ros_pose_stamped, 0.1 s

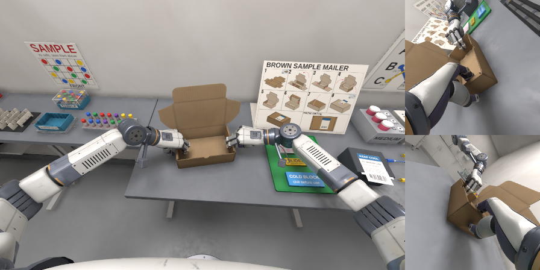R 555 -90 40, 24 53 -81, -10 84 53, 5, tips 13 40 122, 24 58 124, 7 61 126, -10 43 56, -22 42 51. L 511 127 38, 21 -6 -98, -25 96 -11, 29, tips 15 -24 125, 24 -69 125, 7 -69 125, -10 -40 66, -22 -39 60. Base. Head 3 50. Camera 124 5 619, 64 4 -77, 6 -100 0
right_pose: {position: {x: 0.5553, y: -0.0903, z: 0.0396}, orientation: {x: -0.014, y: 0.951, z: 0.279, w: 0.131}}
right_gripper: {position: 0.0045}
right_thumb: {thumb_x: 0.0131, thumb_y: 0.0401, thumb_z: 0.1220}
right_index: {index_x: 0.0236, index_y: 0.0584, index_z: 0.1239}
right_middle: {middle_x: 0.0070, middle_y: 0.0609, middle_z: 0.1262}
right_ring: {ring_x: -0.0100, ring_y: 0.0429, ring_z: 0.0559}
right_little: {little_x: -0.0219, little_y: 0.0420, little_z: 0.0509}
left_pose: {position: {x: 0.5115, y: 0.1275, z: 0.0376}, orientation: {x: -0.132, y: 0.985, z: -0.044, w: 0.102}}
left_gripper: {position: 0.0293}
left_thumb: {thumb_x: 0.0150, thumb_y: -0.0245, thumb_z: 0.1246}
left_index: {index_x: 0.0238, index_y: -0.0689, index_z: 0.1252}
left_middle: {middle_x: 0.0068, middle_y: -0.0685, middle_z: 0.1252}
left_ring: {ring_x: -0.0101, ring_y: -0.0399, ring_z: 0.0657}
left_little: {little_x: -0.0216, little_y: -0.0387, little_z: 0.0600}
base: {forward: 0.0000, left: 0.0000, turn_left: 0.000}
head: {pan: 0.061, tilt: 0.878}

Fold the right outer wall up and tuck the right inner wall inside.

right_pose: {position: {x: 0.5552, y: -0.0896, z: 0.0404}, orientation: {x: -0.020, y: 0.955, z: 0.267, w: 0.130}}
right_gripper: {position: 0.0000}
right_thumb: {thumb_x: 0.0195, thumb_y: 0.0612, thumb_z: 0.1130}
right_index: {index_x: 0.0216, index_y: 0.0484, index_z: 0.1200}
right_middle: {middle_x: 0.0051, middle_y: 0.0438, middle_z: 0.1165}
right_ring: {ring_x: -0.0101, ring_y: 0.0426, ring_z: 0.0557}
right_little: {little_x: -0.0214, little_y: 0.0419, little_z: 0.0511}
left_pose: {position: {x: 0.5105, y: 0.1286, z: 0.0261}, orientation: {x: -0.131, y: 0.986, z: -0.042, w: 0.090}}
left_gripper: {position: 0.0290}
left_thumb: {thumb_x: 0.0151, thumb_y: -0.0240, thumb_z: 0.1241}
left_index: {index_x: 0.0238, index_y: -0.0690, index_z: 0.1252}
left_middle: {middle_x: 0.0068, middle_y: -0.0684, middle_z: 0.1250}
left_ring: {ring_x: -0.0097, ring_y: -0.0404, ring_z: 0.0715}
left_little: {little_x: -0.0212, little_y: -0.0392, little_z: 0.0596}
base: {forward: 0.0000, left: -0.0001, turn_left: 0.000}
